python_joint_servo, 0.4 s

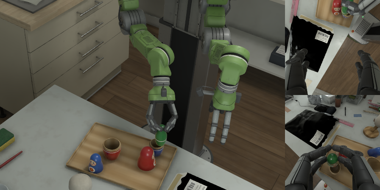R joints -57 -23 54 72 8 -72 128, 406 217 166, 52 46 -72, 66 -75 0, 0, tips 18 -9 143, 18 7 142, -18 21 146, -18 -22 146. L joints 37 -41 92 69 110 163 101, 355 391 259, 5 -2 -100, -86 -50 -4, 126, tips 18 74 147, 18 -74 147, -18 -74 147, -18 74 147. Torso joints 758. Base. Camera 1352 777 1247, -63 -43 -65, -60 80 5
right.servo_j([-0.993, -0.399, 0.938, 1.263, 0.134, -1.255, 2.226])
right.gripper.move(0.000)
right.move_thumb(0.018, -0.009, 0.143)
right.move_index(0.018, 0.007, 0.142)
right.move_middle(-0.018, 0.021, 0.146)
right.move_ring(-0.018, -0.022, 0.146)
left.servo_j([0.647, -0.714, 1.608, 1.198, 1.912, 2.846, 1.762])
left.gripper.move(0.126)
left.move_thumb(0.018, 0.074, 0.147)
left.move_index(0.018, -0.074, 0.147)
left.move_middle(-0.018, -0.074, 0.147)
left.move_ring(-0.018, 0.074, 0.147)
torso.move(0.758)
base.move(0.000, 0.000, 0.000)

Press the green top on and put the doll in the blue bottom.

right.servo_j([-0.989, -0.475, 0.939, 1.323, 0.127, -1.229, 2.207])
right.move_thumb(0.018, -0.008, 0.143)
right.move_index(0.018, 0.006, 0.142)
right.move_middle(-0.018, 0.007, 0.142)
right.move_ring(-0.018, -0.008, 0.142)
